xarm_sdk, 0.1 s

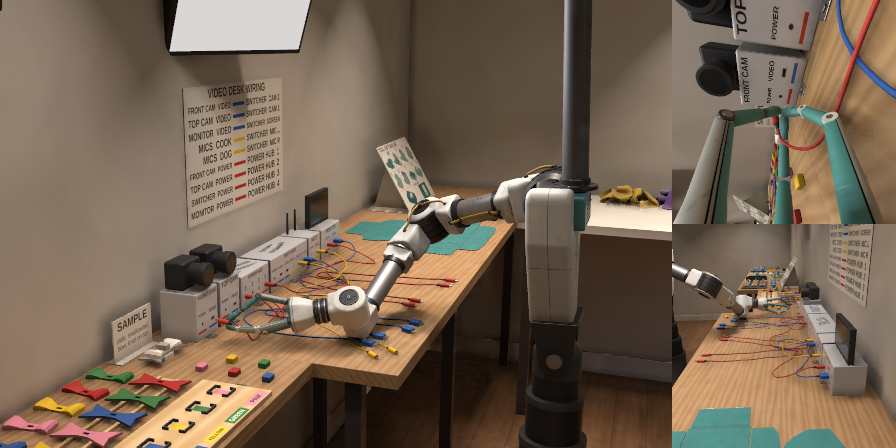R 753 40 45, 94 28 -18, -27 34 -90, 2, tips 0 -11 199, 3 0 200, -7 4 200. Base. Camera -145 1704 717, 35 -91 -22, -93 -36 0
arm.set_servo_cartesian([752.7, 39.9, 44.7, -101.2, 23.7, -77.8])
arm.set_gripper_position(9)
arm.move_thumb(0.0, -11.0, 199.5)
arm.move_index(3.3, 0.0, 199.6)
arm.move_middle(-6.7, 3.9, 200.3)
base.move(0.0, 0.0, 0.0)

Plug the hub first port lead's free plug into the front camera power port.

arm.set_servo_cartesian([746.1, 40.6, 45.4, -101.1, 24.0, -77.7])
arm.set_gripper_position(0)
arm.move_thumb(0.0, -10.4, 199.3)
arm.move_index(1.7, -0.6, 199.1)
arm.move_middle(-5.4, 3.1, 199.8)
base.move(-0.1, 0.0, 0.0)
